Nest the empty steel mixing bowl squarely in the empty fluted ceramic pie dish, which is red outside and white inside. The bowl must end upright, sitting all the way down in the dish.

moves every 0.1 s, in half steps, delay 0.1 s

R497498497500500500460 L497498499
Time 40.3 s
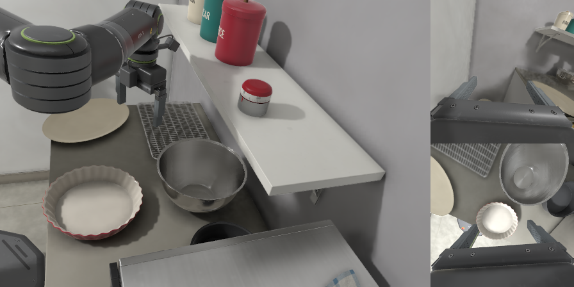C537 R474613422500600500580500439110e456554351 L349647579598507520521481404110e259629506

R505514507502496495500
R516540524506492487460
R525562538508488482500
R533576547509486477460
R536584549510486475500
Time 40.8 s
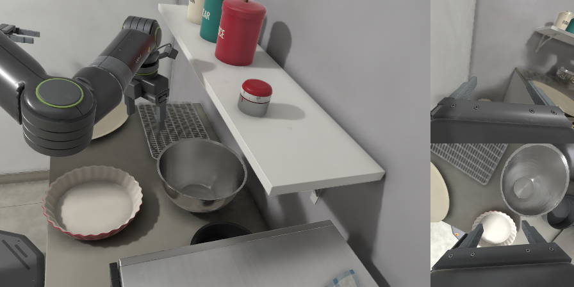C537 R478624428510599505583495445078e455574354 L349647578598507520521481404110e258629506

R533584547509486473500
R529576536508486476500
R525564527507488480500
R516542513505492485500
R505518502
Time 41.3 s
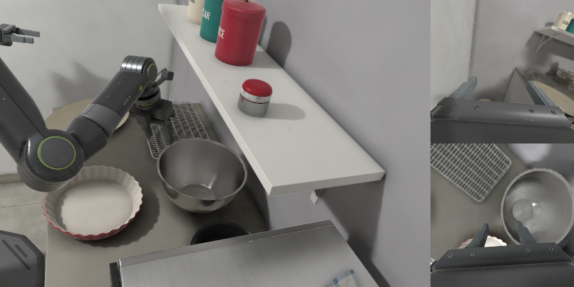C537 R487644439528595514587481454060e444606365 L349647579598507520521481404110e258629506

hold
hold
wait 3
R497496499
hold
hold
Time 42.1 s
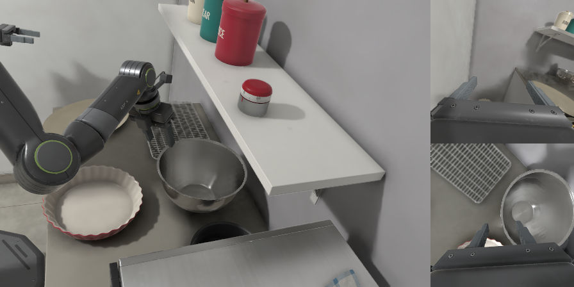C537 R487645439530594515587480455060e443608365 L349647579598507520521481404110e258629506

R500502500
R508524503
R516550509500500500488
R519564512
R519566512500500500467
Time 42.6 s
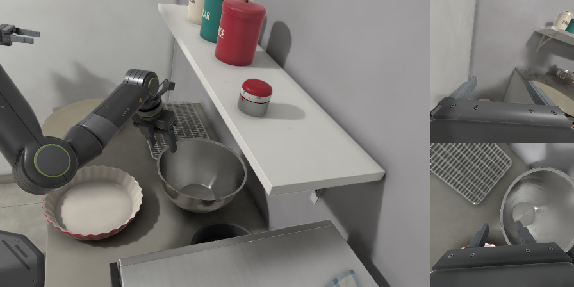C537 R490653441530594515587480455060e440612368 L349647579598507520521481404110e258629506

R516558509
R512544504
R507524502
hold
hold
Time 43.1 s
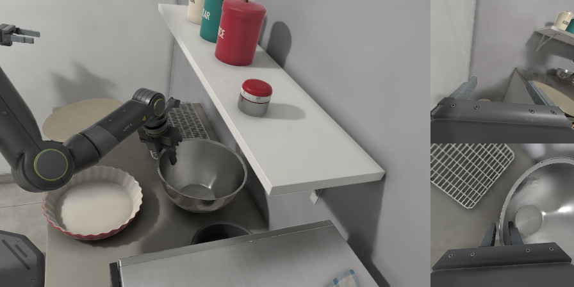C537 R494665443529594515587480455027e436620374 L349647579598507520521481404110e258629506

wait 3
R497498499500500500495
hold
R497498499500500500495
hold
R499500498500500500495
hold
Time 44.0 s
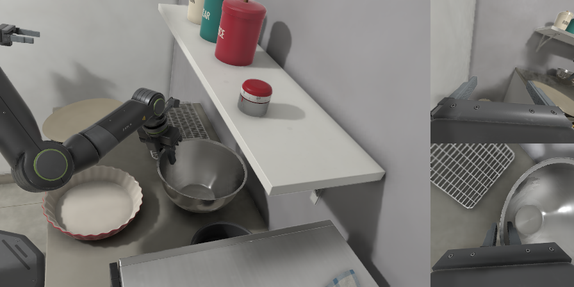C537 R493665443529594515587480455022e436620375 L349647579598507520521481404110e258629506

hold
hold
hold
R497498499502500499495
hold
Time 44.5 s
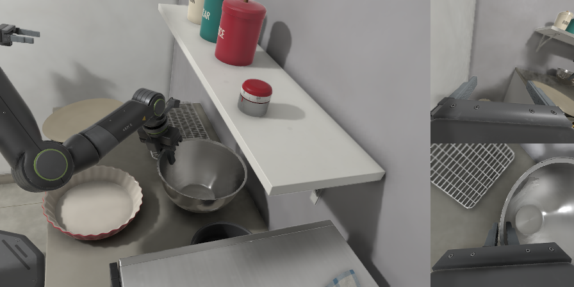C537 R494665443529594515587480455014e436620375 L349647579598507520521481404110e258629506

R499496498500500500495
hold
hold
R497484499
R497464499
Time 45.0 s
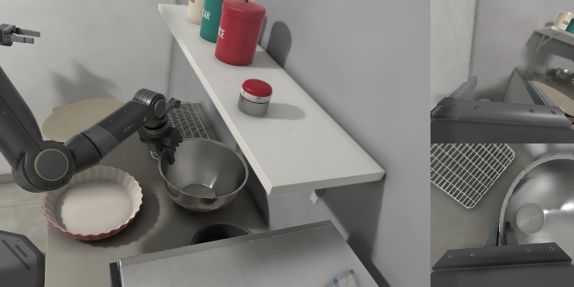C537 R493665443528595515587482455014e436619374 L349647579598507520521481404110e258629506

R495444498
R490428495
R485428493 L497500499
R480438493
R483456494
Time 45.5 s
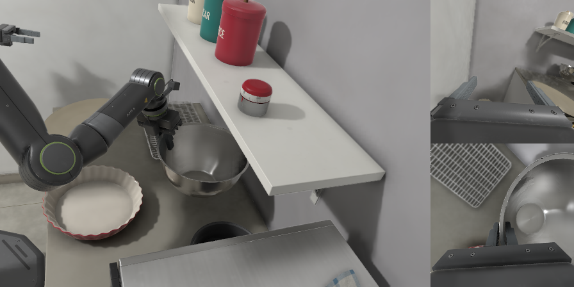C537 R491650442528595515587482455014e442612370 L349647579598507520521481404110e258629506

R492478495
hold
hold
hold
R471498496498504494500
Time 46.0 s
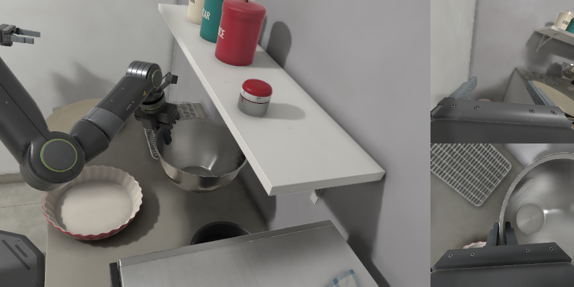C537 R490646441528595516587482455013e444609368 L349647579598507520521481404110e259629506

R443502490499510492500
R422504485499512492500
R413504484498514494500
R410506483498516494500
R408508483498516494500
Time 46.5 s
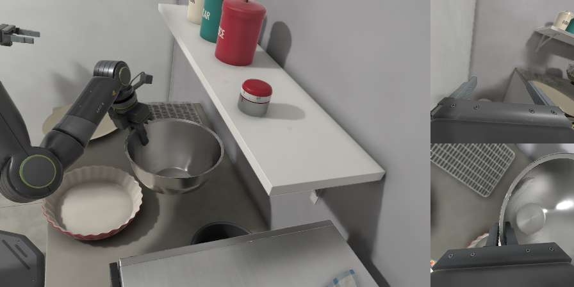C537 R472648438534593511581477445013e434617366 L349647578598507520521481404110e258629506

R409510485499514496500
R409510485499516496500
R410510483498516494500
R411508485496516495500
R413510484497516499500
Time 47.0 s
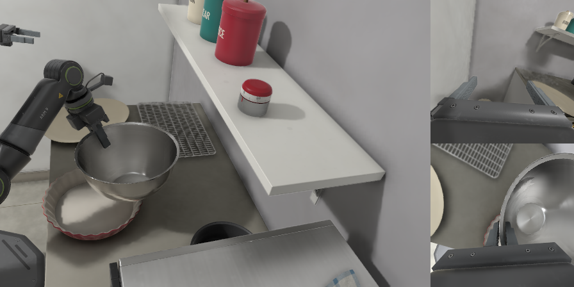C537 R447651434539592505570474434014e403635373 L349647579598507520521481404110e259629506

R420516486498516501500
R442532483499510503500
R464546484501504504500
R483544483501500504500
R494530485503498503500
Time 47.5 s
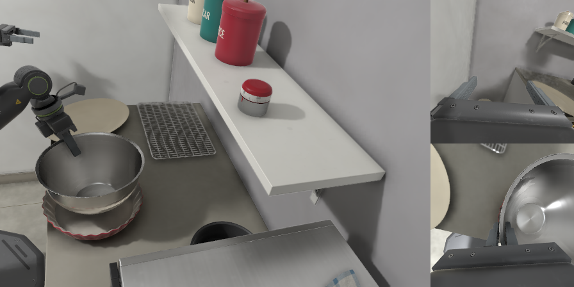C537 R430660431535593502564477427014e368638380 L349647579598507520521481404110e259629506

R499516487503496501500
R498508488503498501500
hold
R499498496499500498500
hold
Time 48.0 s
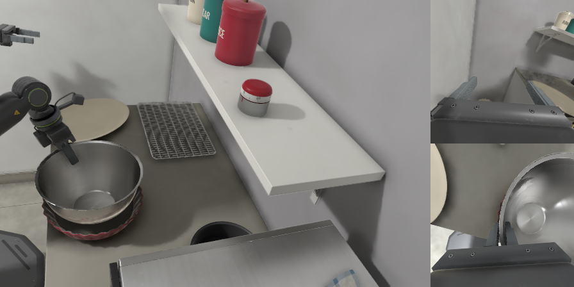C537 R430664429533594506566481427013e367636373 L349647579598507520521481404110e259629506

hold
R501500497500500500540
R501500497500500500540
R501500497500500500540
R501500497500500500540
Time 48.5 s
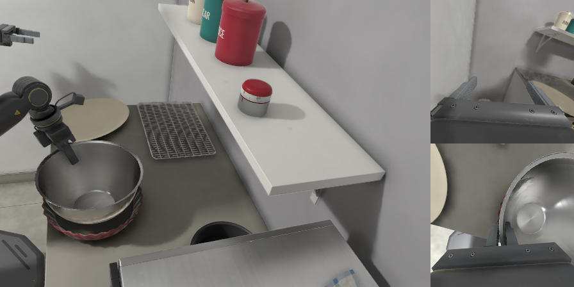C537 R430664429533594506566482427016e368636372 L349647579598507520521481404110e259629506

R501500497500500500537
hold
hold
hold
R499500498
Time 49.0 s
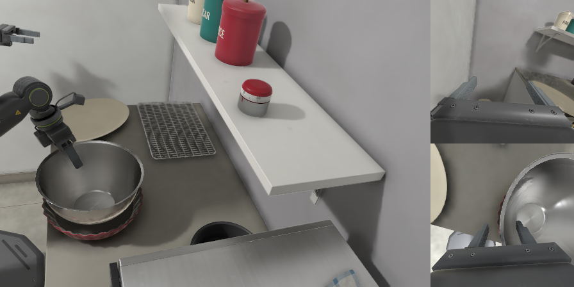C537 R430664429533594506566482427060e368636372 L349647579598507520521481404110e259629506

hold
R505486502503498501500
R517460511507498508500
R532436518510498509500
R551422517507500508500
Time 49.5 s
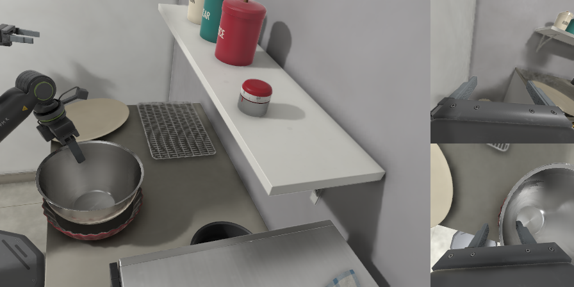C537 R432658431530595509568486428060e377636371 L348647579598507520521481404110e259629506

R561420515505500507500
R564424512506500504500
R548444508
R518474502
R500494500
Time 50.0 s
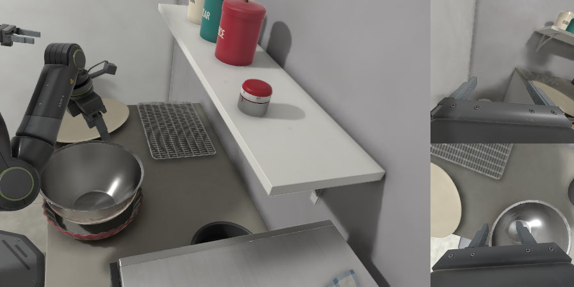C537 R447640435526596514568492427060e423623364 L349647579598507520521481404110e259629506

hold
hold
hold
hold
R502502499
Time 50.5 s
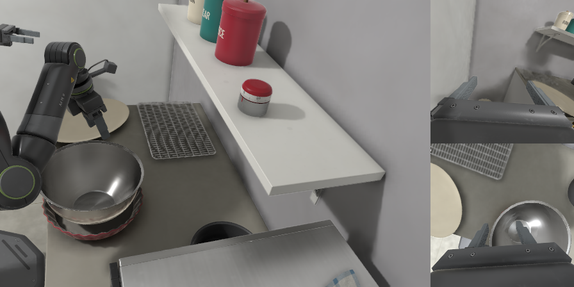C537 R447640435526596514568492427060e424622363 L349647579598507520521481404110e259629506

hold
hold
hold
hold
hold
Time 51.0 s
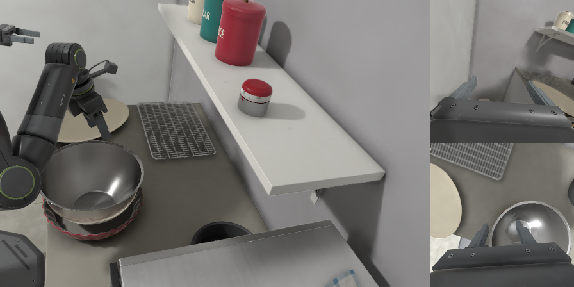C537 R447640435526596514568492427060e424622364 L349647579598507520521481404110e259629506

hold
hold
hold
hold
hold
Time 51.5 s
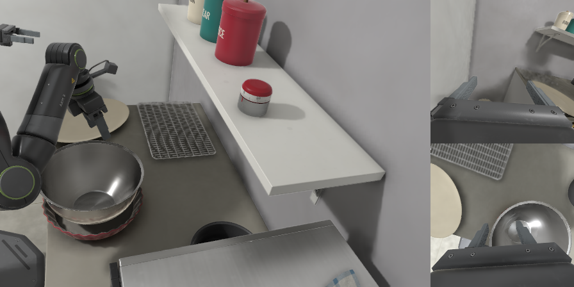C537 R447640435526596514568492427060e424622363 L349647579598507520521481404110e259629506

done
